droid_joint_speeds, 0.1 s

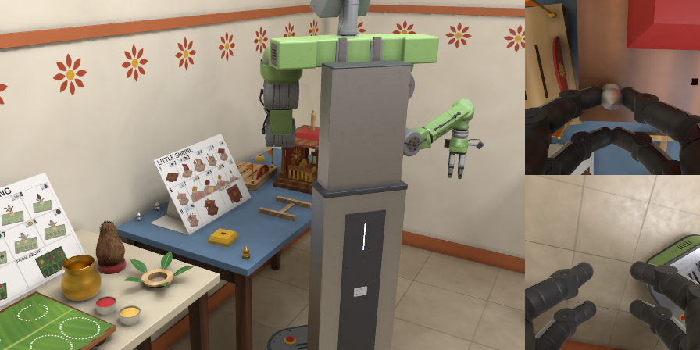R joints 75 -28 86 53 123 144 -98, 182 -565 159, 0 0 -100, -84 54 0, 30, tips 19 -23 147, 18 23 147, -18 23 146, -18 -23 146. L joints -17 23 69 18 51 -129 108, 616 18 258, 10 -10 -99, -73 -69 0, 10, tips 19 12 146, 18 -14 147, -18 -6 143, -18 5 143. Torso joints 680. Base. Camera -1577 726 895, 90 -26 -34, -27 -96 0

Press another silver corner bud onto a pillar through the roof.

[0.00, 0.00, 0.00, 0.00, 0.00, 0.00, 0.00, 0.76, 0.000, 0.000, 0.000, 0.000, 0.000, 0.000, 0.000, 0.000, 0.000, 0.000, 0.000, 0.000, 0.02, -0.06, 0.06, 0.01, 0.02, -0.02, 0.00, 1.00, 0.000, 0.000, 0.000, 0.000, 0.000, 0.000, 0.000, 0.000, 0.000, 0.000, 0.000, 0.000, 0.000, 0.000, 0.000, 0.00]
